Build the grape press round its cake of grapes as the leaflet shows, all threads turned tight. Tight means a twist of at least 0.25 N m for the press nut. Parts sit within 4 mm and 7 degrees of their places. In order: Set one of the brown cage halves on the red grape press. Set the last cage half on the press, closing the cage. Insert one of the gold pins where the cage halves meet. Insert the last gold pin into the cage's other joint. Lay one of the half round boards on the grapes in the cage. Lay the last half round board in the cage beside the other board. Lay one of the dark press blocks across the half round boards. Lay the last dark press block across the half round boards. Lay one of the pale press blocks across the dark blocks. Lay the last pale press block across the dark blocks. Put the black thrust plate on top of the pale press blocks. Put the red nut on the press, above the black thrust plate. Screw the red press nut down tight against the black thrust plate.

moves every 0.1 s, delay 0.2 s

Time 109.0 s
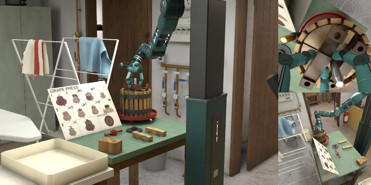C510 R491601856488599505568504573034t500472652i521512651m479512651e526539802

R500504499501499499500i498493499m502493499
R500505500i498493498m502493498
R500506500i498493498m502493498
R500505500i498493498m502493498
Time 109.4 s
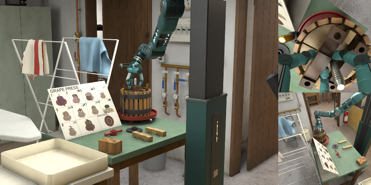C510 R491602856489599506567502574034t500472652i521512651m479512652e526539802

R500505500i499493498m501493498
R499506500i499493498m501493498
R499506500i499493498m502493498
R499505499t500508497i499495499m501495499
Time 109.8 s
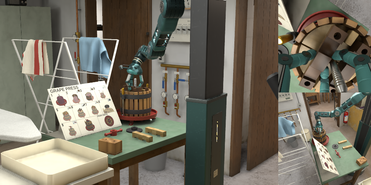C510 R491605856489599506567502574034t500472652i521512651m479512651e526539802

R499503499t500503499i500498500m500498500
Rt500499500i501500500m499500500
Rt500499500i501501500m499501500
Rt500498500i502501500m498501500
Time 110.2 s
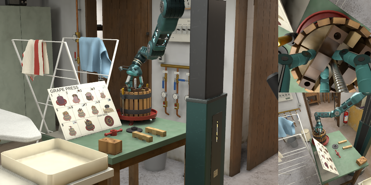C510 R491606856489599506567502574035t500471652i521512651m479512652e525539802

Rt500498500i502501500m497502500
Rt500498500i503501500
Rt500499500m498501500
hold
Rt500501500
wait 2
R500497500m498501501
R500493500t500498500i503502501m496502501
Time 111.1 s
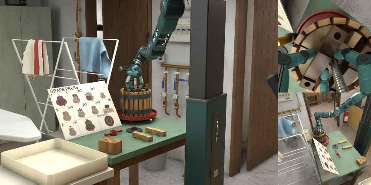C510 R491606856489599506567502574042t500469653i525514651m476514652e525539802

R500485499
R499480498501501500500i503502501
R495479495504502501500
R490482490508503503500m499501500
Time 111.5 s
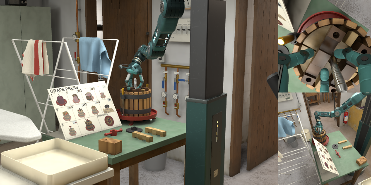C510 R491602856489599507567502574047t500467653i527516652m473516652e526539802

R489484485512504505500i501501500
R491486480515504507500
R497489472517502508500
R501493464517500509500
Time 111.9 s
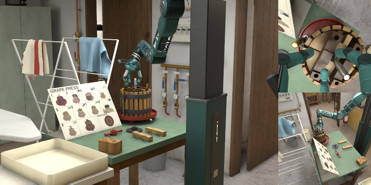C510 R487595852485597520570496571049t500467653i528516652m471517652e526548793

R504501455517499509500
R506508448515499509500
R509517445511498507500
R510523444507498506500
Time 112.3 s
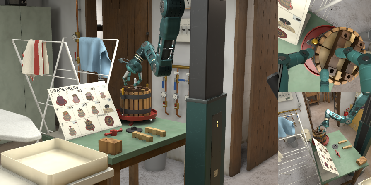C510 R487593837474587542572488569050t500467653i529517652m471517652e532563770

R511528445502498504500
R512531446498498503500
R512532447495498501500
R512532447492498499500
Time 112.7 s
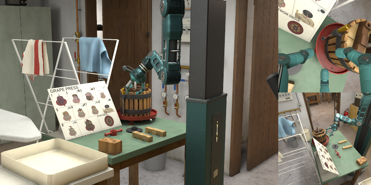C510 R491603814467581548571488570050t500467653i529517652m471517652e542570741

R512531448488497496500
R512531450483497494500
R512531452480498490500
R512529454477500487500
